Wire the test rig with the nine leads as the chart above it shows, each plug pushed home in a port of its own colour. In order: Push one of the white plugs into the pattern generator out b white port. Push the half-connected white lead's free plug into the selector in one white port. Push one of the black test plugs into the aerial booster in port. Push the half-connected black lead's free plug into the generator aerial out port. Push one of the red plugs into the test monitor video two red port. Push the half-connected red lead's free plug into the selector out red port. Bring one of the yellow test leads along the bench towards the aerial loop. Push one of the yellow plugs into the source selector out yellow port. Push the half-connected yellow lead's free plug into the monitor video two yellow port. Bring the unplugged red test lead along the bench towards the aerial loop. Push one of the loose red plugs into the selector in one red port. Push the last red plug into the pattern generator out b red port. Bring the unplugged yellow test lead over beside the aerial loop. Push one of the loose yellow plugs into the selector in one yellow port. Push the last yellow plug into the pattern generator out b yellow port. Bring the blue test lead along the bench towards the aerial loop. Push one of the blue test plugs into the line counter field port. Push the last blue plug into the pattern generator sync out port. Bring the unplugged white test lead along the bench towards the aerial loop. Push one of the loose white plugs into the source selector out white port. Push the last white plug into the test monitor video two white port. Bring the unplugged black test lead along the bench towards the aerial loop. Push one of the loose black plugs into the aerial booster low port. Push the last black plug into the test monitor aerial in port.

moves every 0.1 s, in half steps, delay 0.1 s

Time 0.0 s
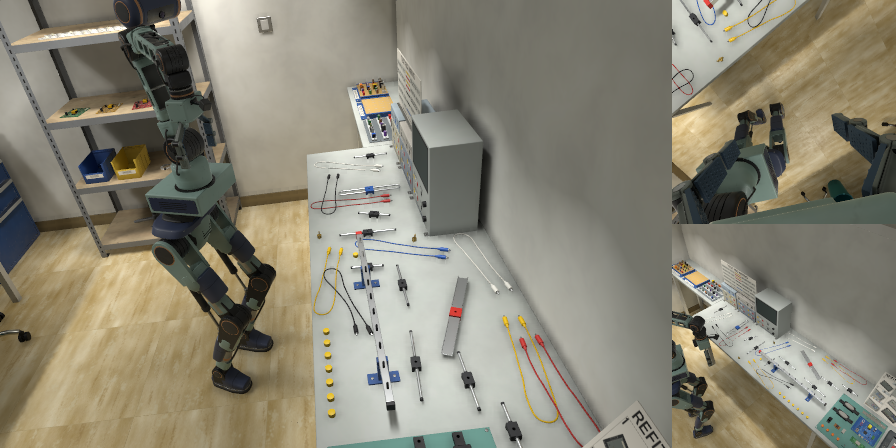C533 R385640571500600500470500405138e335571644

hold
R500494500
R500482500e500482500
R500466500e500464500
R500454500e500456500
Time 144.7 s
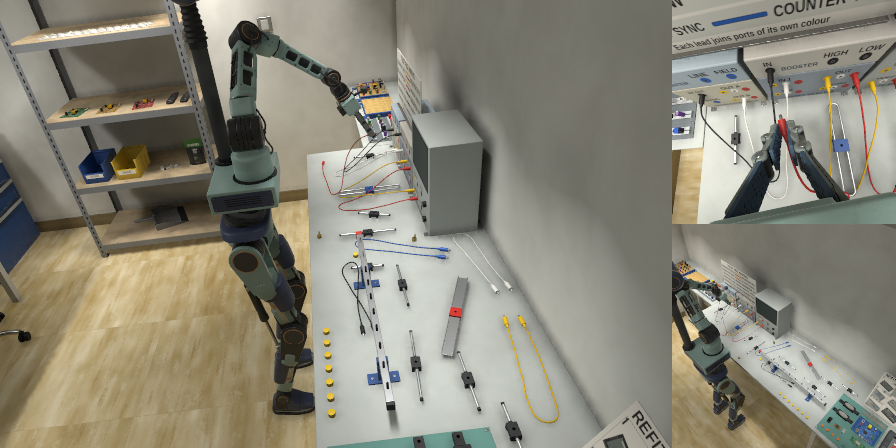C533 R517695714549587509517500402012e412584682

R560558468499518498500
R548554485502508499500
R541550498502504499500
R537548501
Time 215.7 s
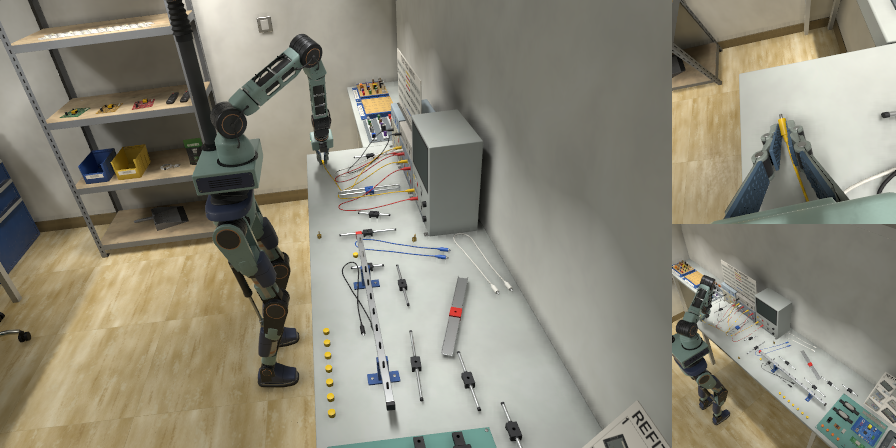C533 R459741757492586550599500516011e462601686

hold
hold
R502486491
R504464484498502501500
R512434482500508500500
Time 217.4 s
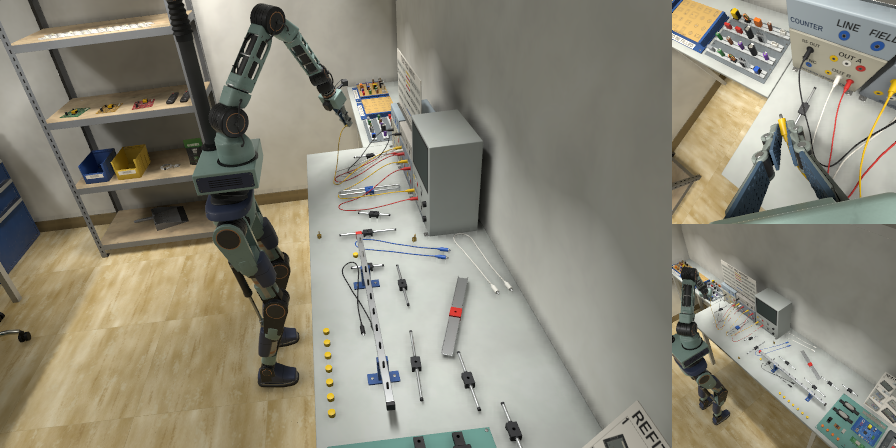C533 R493698758535587535570501428011e434572686

R571562504499556498500
R573578504499556498500
R573582502499552498500
R574584499499546498500
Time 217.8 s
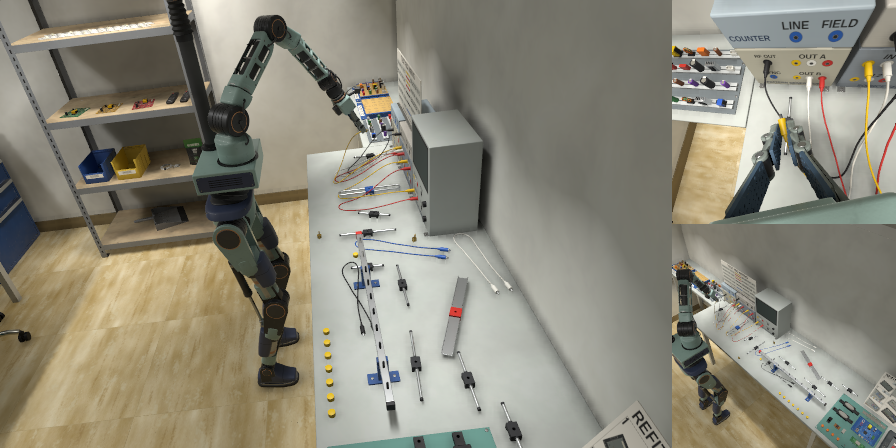C533 R508710759546587518535501406011e432585705

R575576501499536498500
R568562501499522498500
R562550500499512498500
R549536500
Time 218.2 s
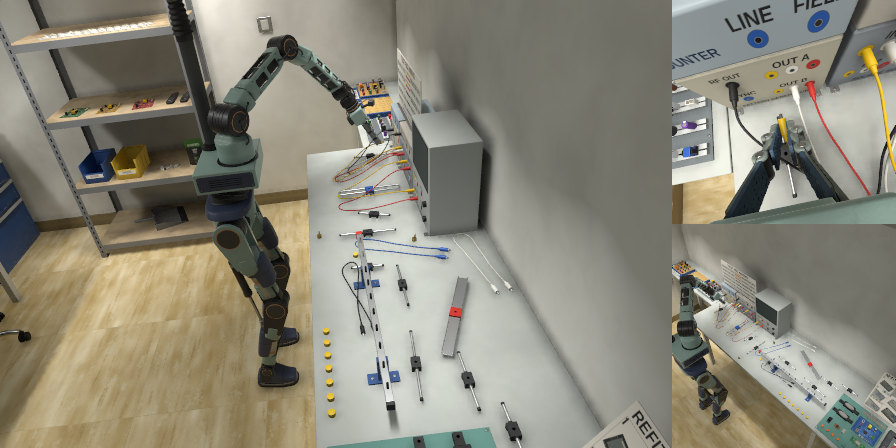C533 R524725760549587504507500400011e440605715

R539528498500500500500
R520514499
hold
R500500500
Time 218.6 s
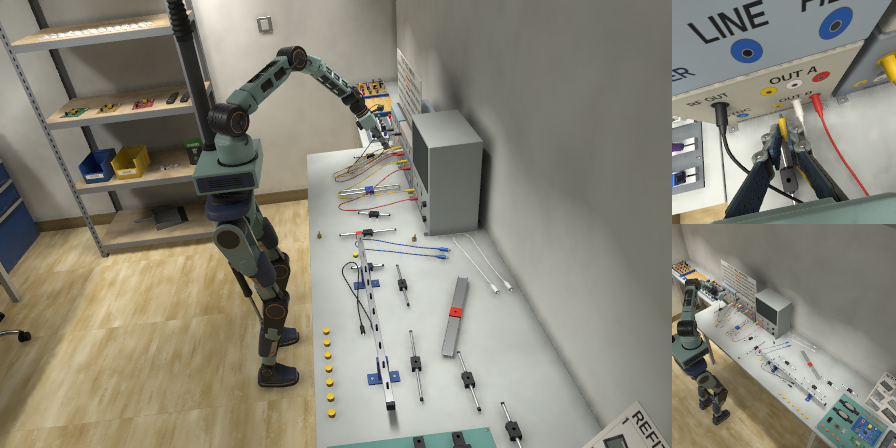C533 R532731760549587503506500400011e446614715

hold
R502502501
R509502504499500504500
R517502504500500506500
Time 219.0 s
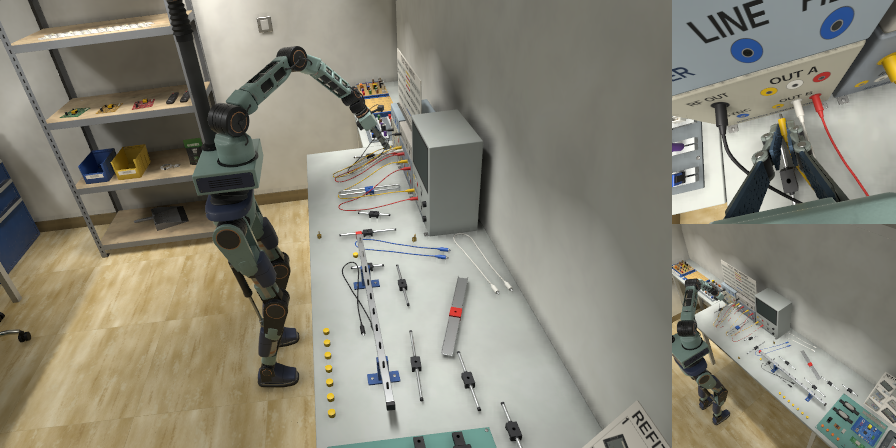C533 R533731760549587503506500400011e446614715

R519502501
R515502500
R513500501
R516498500
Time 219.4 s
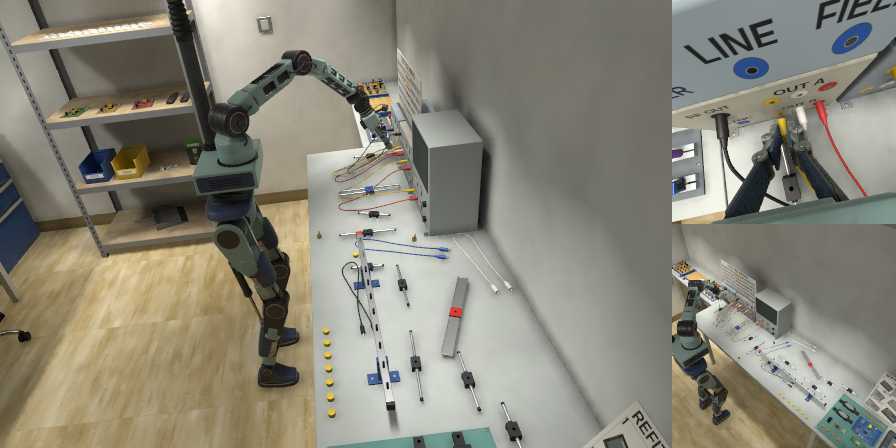C533 R536731760547588503506500400011e450617712

R521498501
R525496502501498496500
R530496503502498493500
R532496502
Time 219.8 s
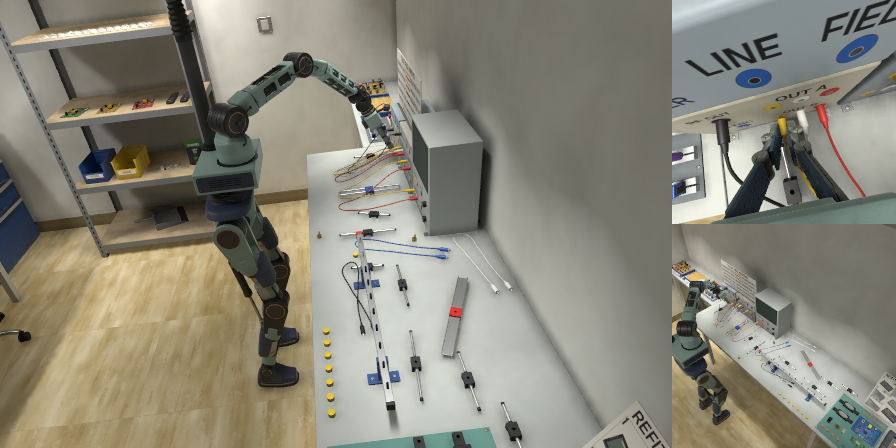C533 R537731760546589502506499400011e451619712

R528496503502500493500
hold
R513496503501500496500
R504498501
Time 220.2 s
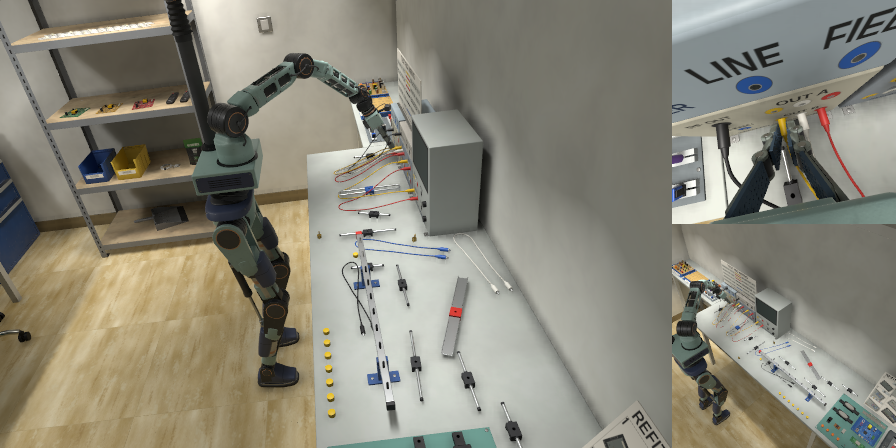C533 R538731761546589503506500400011e452619711

R500498500501500498500
R496498501
R496498501500500500500
hold
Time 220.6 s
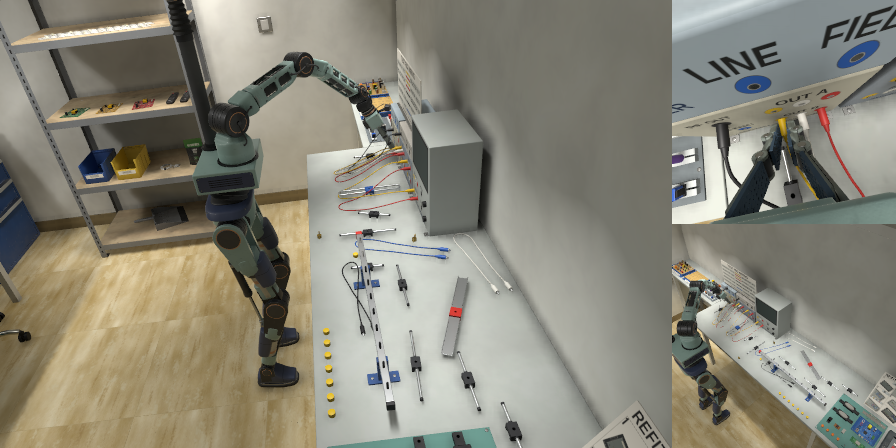C533 R538731761547588503506500400011e451618712

hold
R496498501500500500510
R496498501500500500508
hold
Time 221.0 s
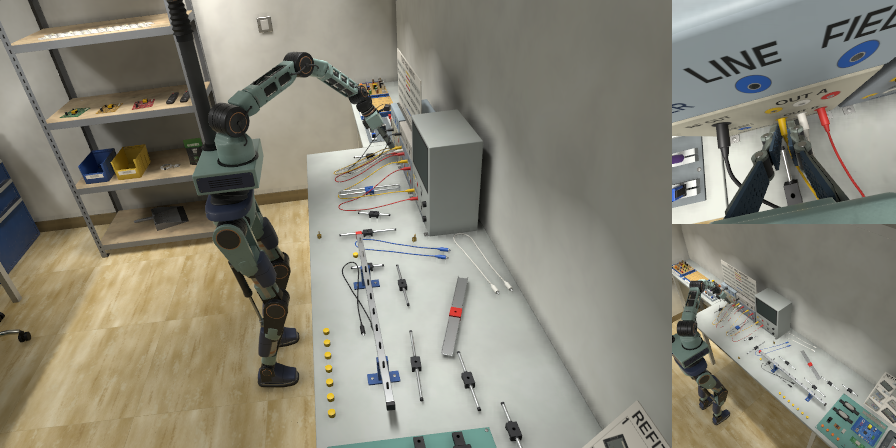C533 R538731761547588503506500400015e451618712

R499502498
R498500499
R485484498
R471464499500500500507e484456496
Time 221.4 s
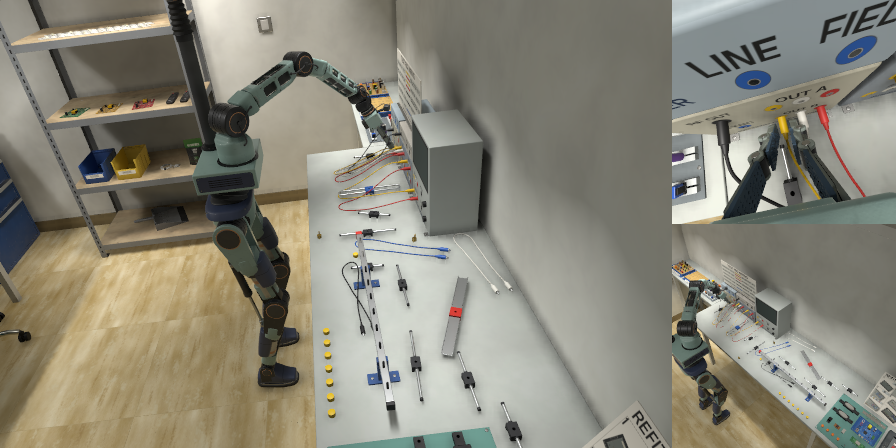C533 R537731760546588503506500400019e451618712

R464440497
R464420497
R475394500
R488378495498498501500
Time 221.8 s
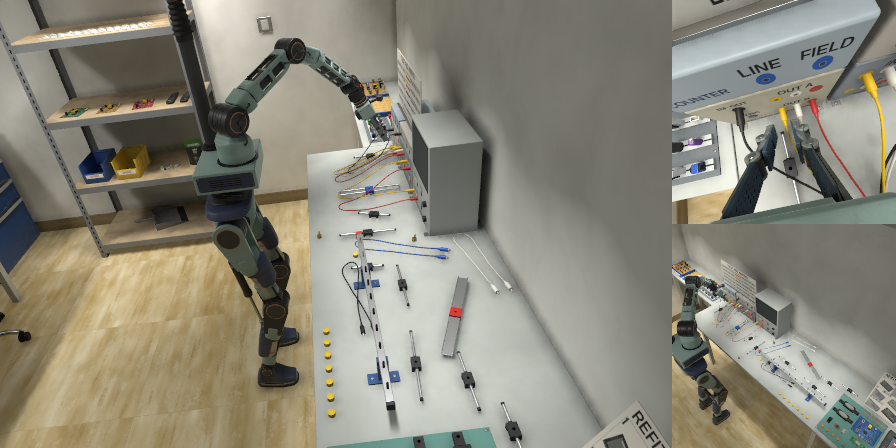C533 R530716760547588504506501400026e446605710

R491386467497492503500
R485404436495486505500
R475440405494480508500
R470476384492474508500
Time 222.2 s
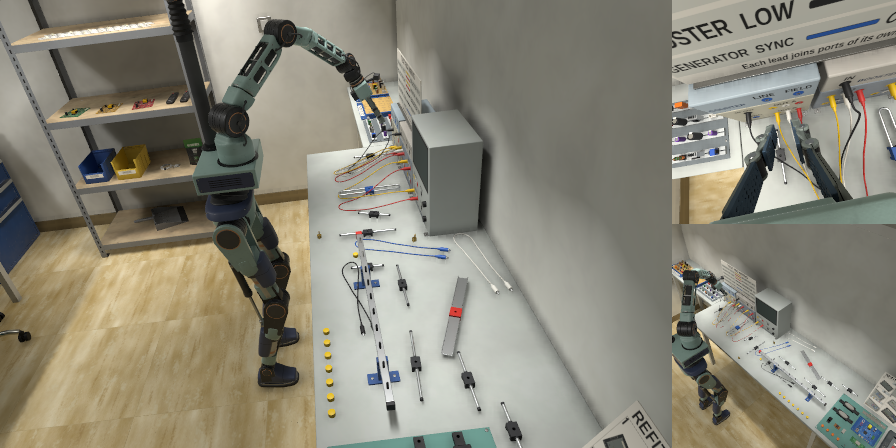C533 R527693751545589505514499401026e441586699

R468496376492472510500
R466500377492472510500
R465502375492472510500
R466502370492470510500
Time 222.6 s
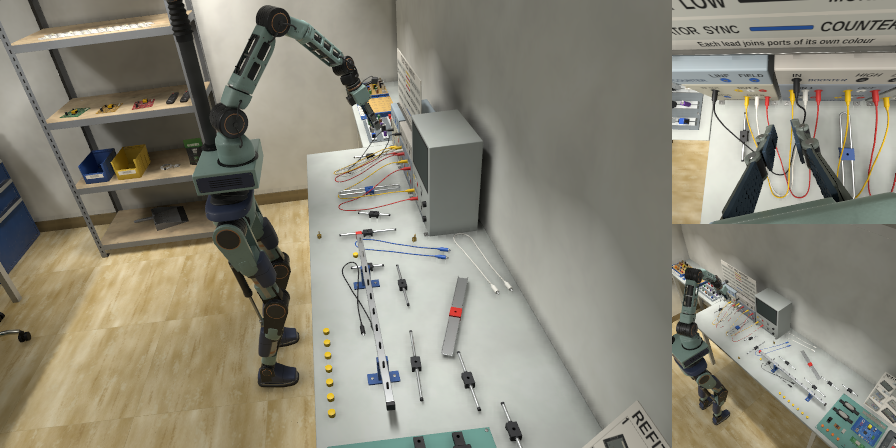C533 R519691724538592509535495406026e439572679

R467500372492470510500
R467502372492472510500
R465502375492472508500e487480404
R467502372492472508500e484484405
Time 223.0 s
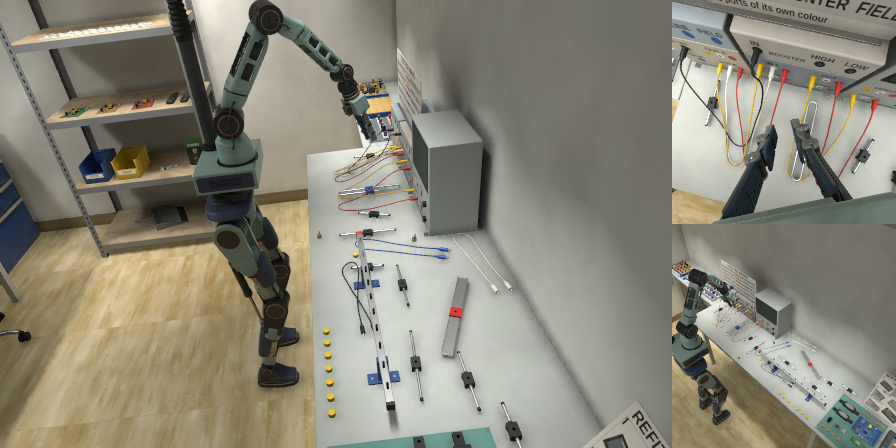C533 R512692696530595512554493416026e437565659

R466500370492472510500e479490412
R467502374492472510500
R467500372492470510500
R465500373492470510500
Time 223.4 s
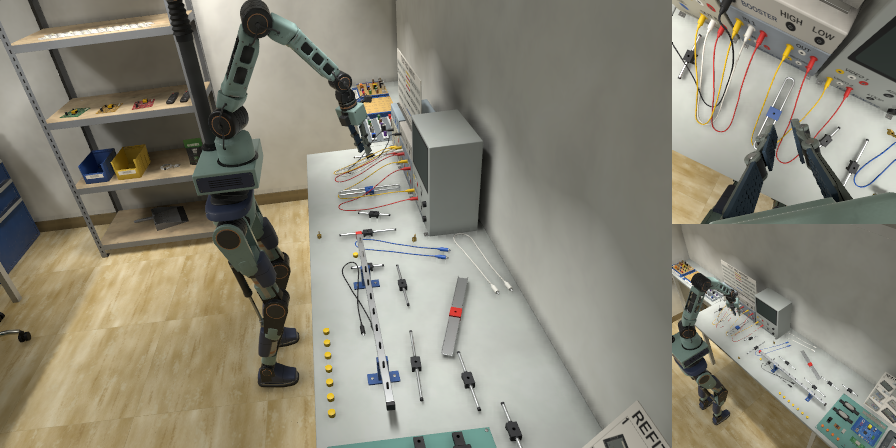C533 R504692669521597512572493431026e432562640

R467500372492472508500
R466502370492472508500
R464502371492472510500
R464502371492470510500
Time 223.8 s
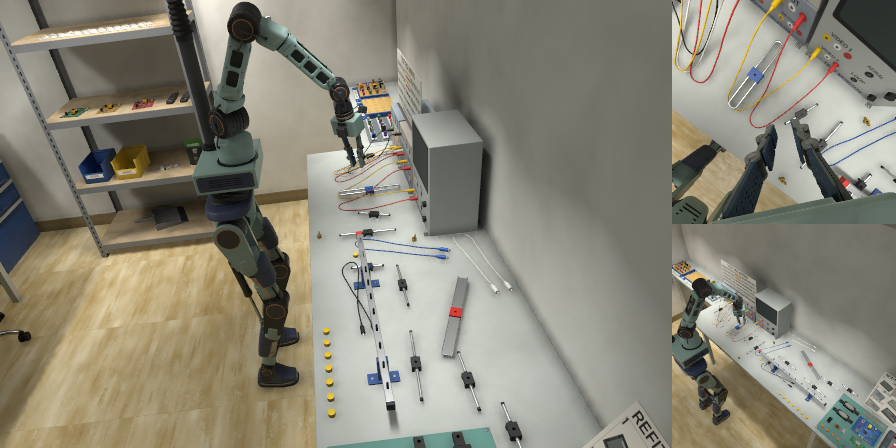C533 R497692641513599511585495448026e426562626

R468500376492470508500
R467506374492470508500
R468524386490470509500
R474546401489468507500
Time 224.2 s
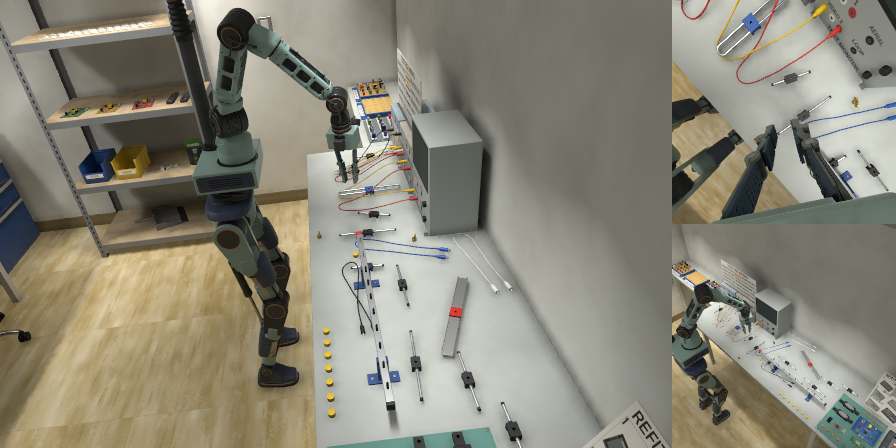C533 R490693614505600508595498469026e421564615

R485566434489470505500
R490576463490476503500
R496566486492482500500
R499548498494488500500e528522487
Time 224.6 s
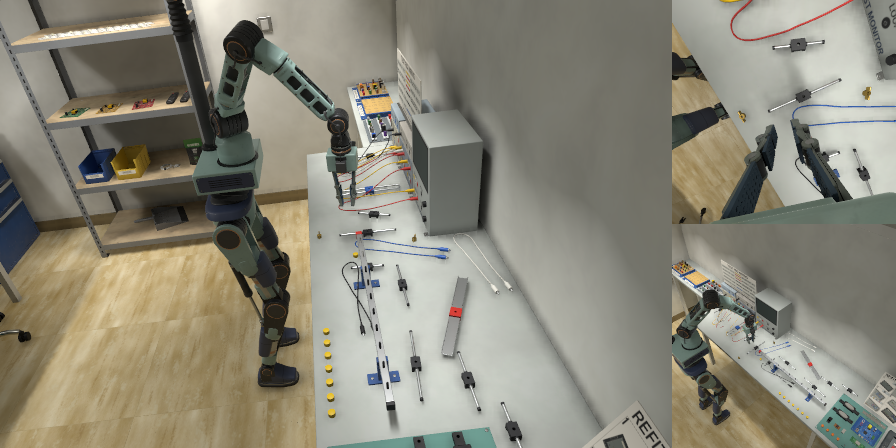C533 R486707601500600502599500489026e426571605

R500524500496494501500
hold
R501500502
hold
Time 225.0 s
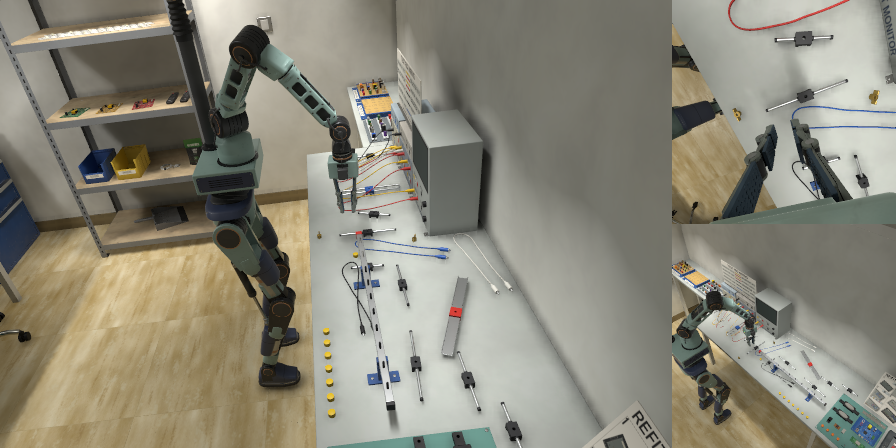C533 R486712601500600500600500493026e430574603

R500500500 B501499500
B504494500
B509487500
B513482500
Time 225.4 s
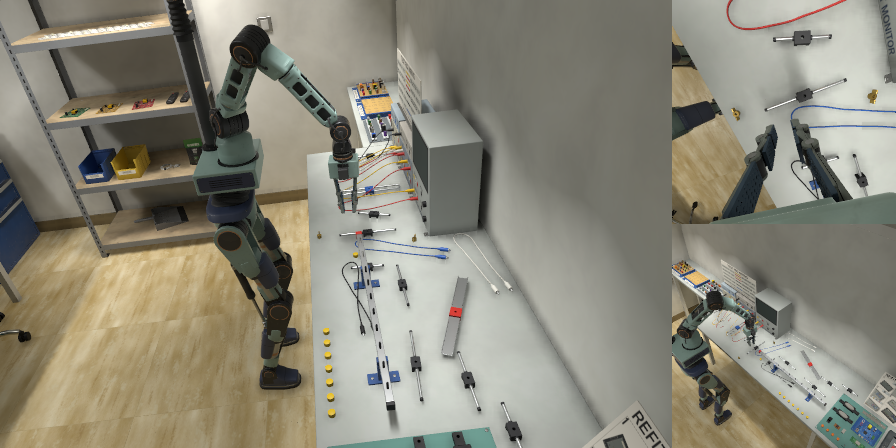C533 R487711600500600500600500493026e431574603

B513482499
B509487499
hold
hold
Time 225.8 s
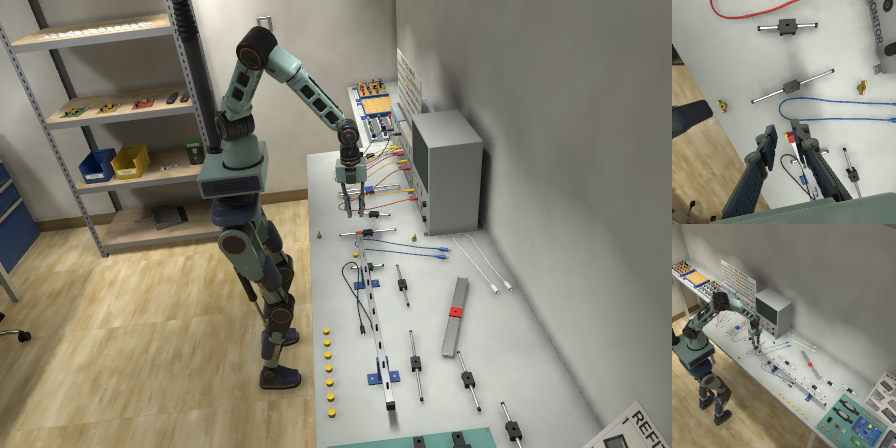C533 R493712593500600500600500492026e436574596

hold
hold
hold
hold
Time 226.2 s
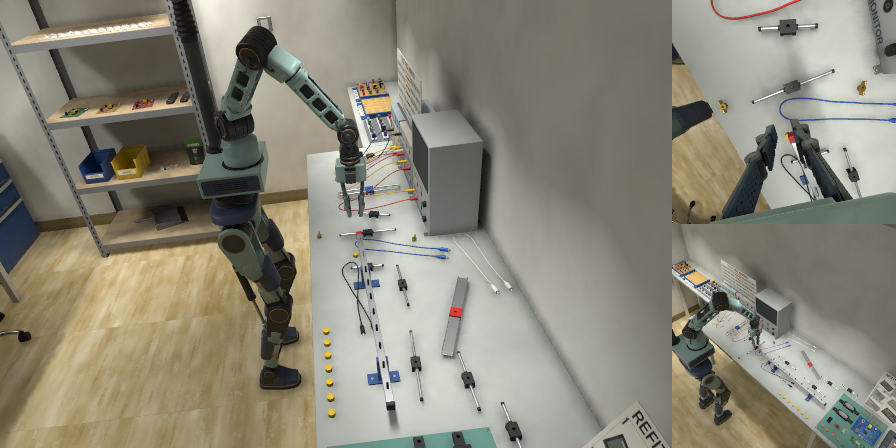C533 R492712594500600500600500492026e436574596

R498518501500500500497
R496540501
R494562502
R492574500
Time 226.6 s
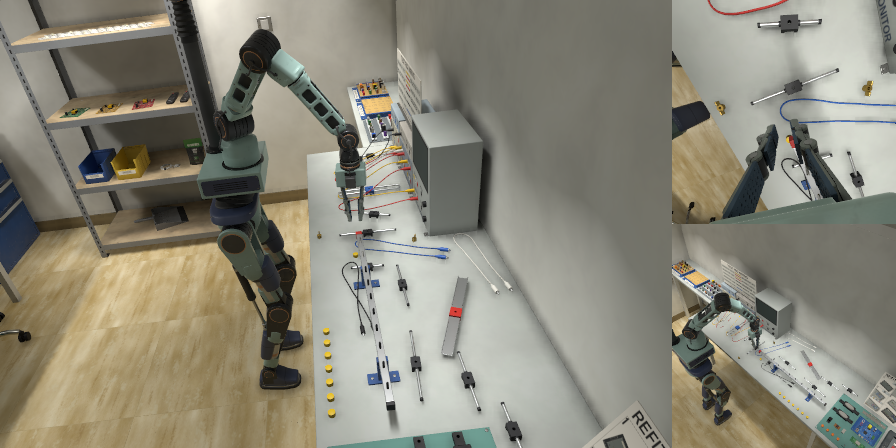C533 R492717594500600500600500492023e438576595

R492580500
R494578500
R494564502
R496546501
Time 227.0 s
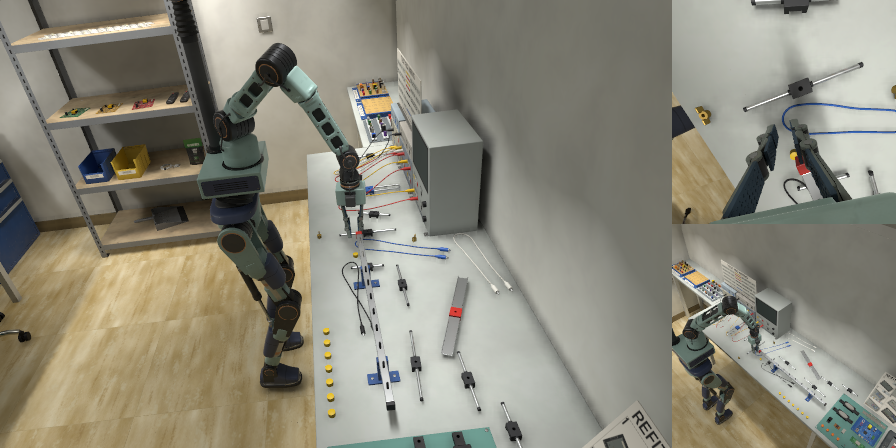C533 R490735594499600501600501492023e448586592

R498534501
R499526498
R500514500
hold
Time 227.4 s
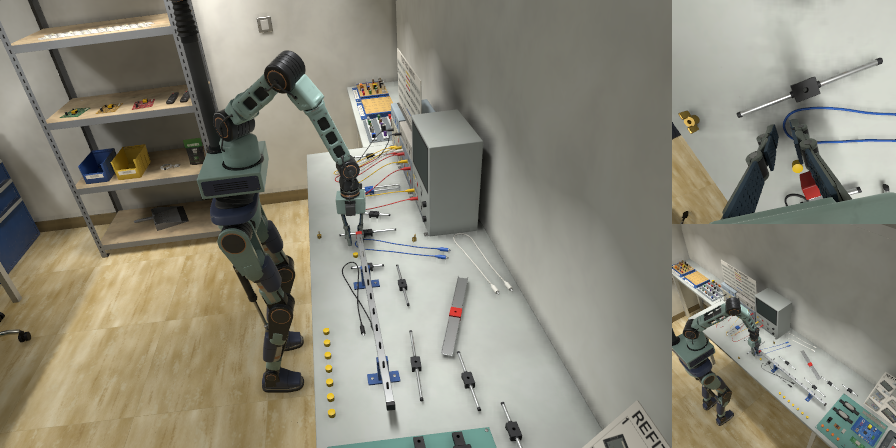C533 R490741594500600500600500492023e453591592

hold
hold
R500502500500498500490
R500502500500498500490
R500502500500500500479
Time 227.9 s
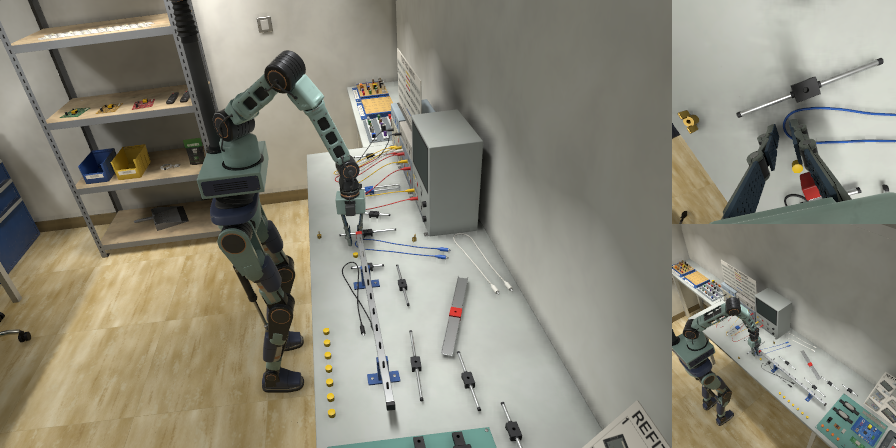C533 R490742594500600500600500493017e454591592

hold
hold
hold
hold
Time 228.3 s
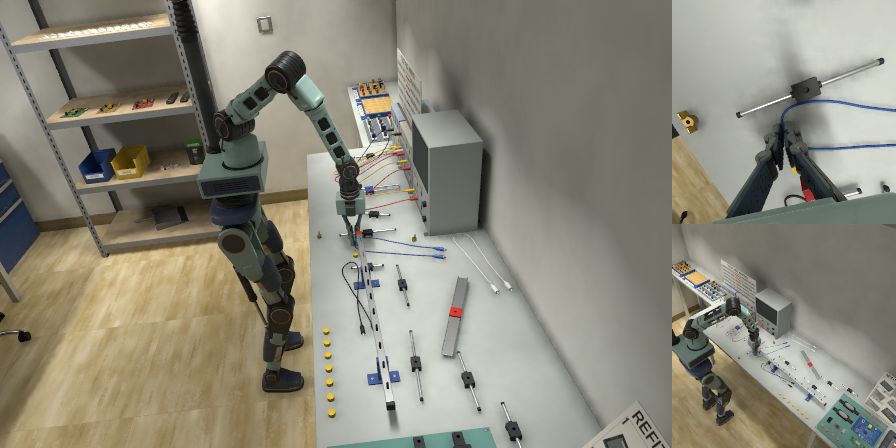C533 R489742594500600500600500493004e454591592

hold
hold
hold
R504482499
R508460498
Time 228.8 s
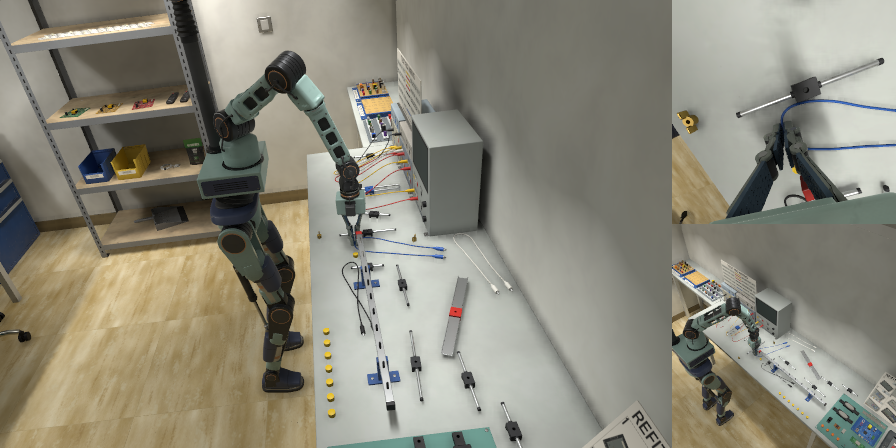C533 R490742594500600500600500493003e454591592

R515442496
R526428495
R537416490
R546404488
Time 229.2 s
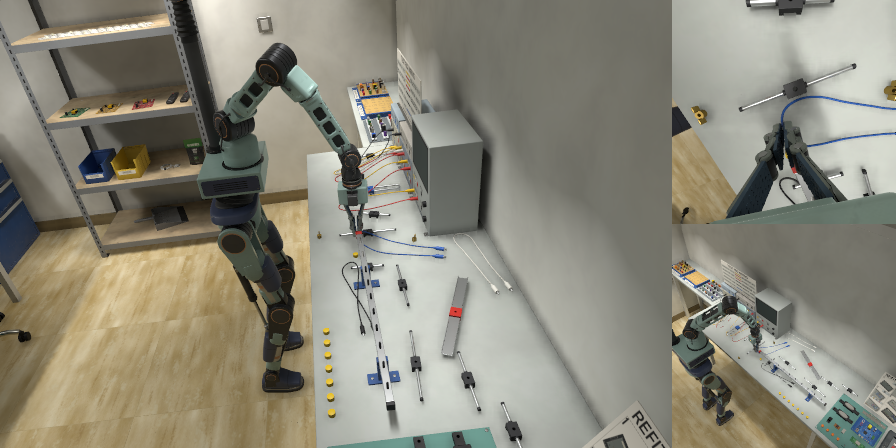C533 R493730593500600500600500493003e447585592

R554392484
R558388483
R564392477500496500500
R569396472500494500500
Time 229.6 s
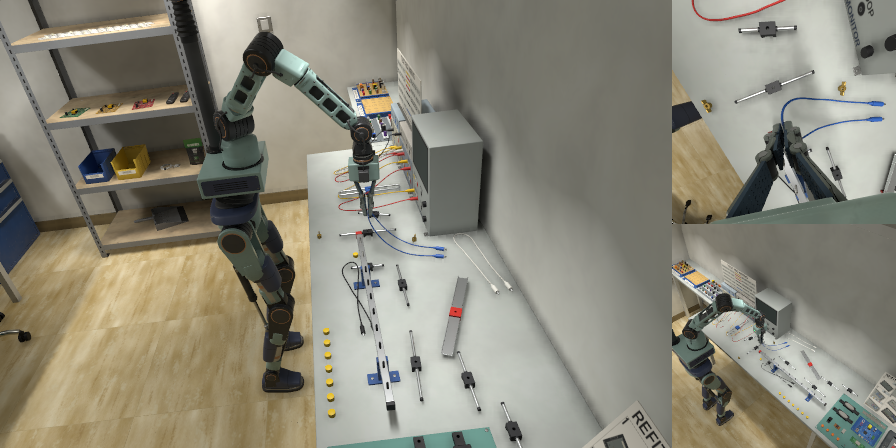C533 R504707590500600500600500493003e440577594

R575402462500492500500
R580408457500488500500
R582418450500486500500
R587422444500484500500
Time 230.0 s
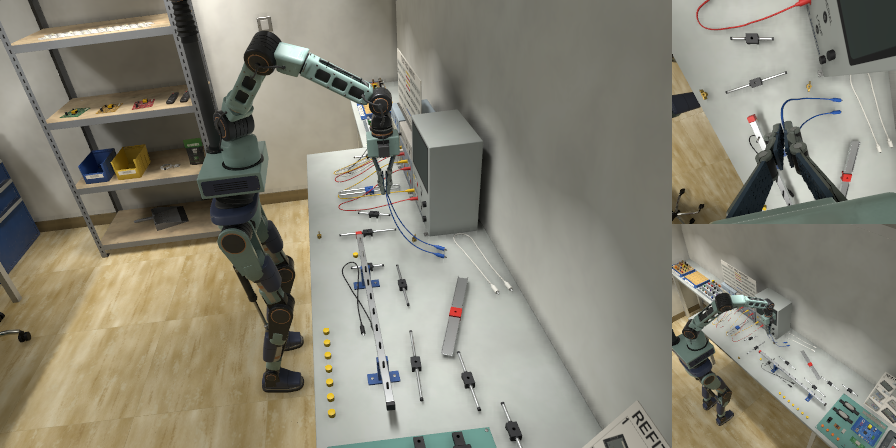C533 R520685582500600500600500500003e442579595

R583428445500482500500
R577432447498482499500
R557436458498486499500
R538440472498488501500
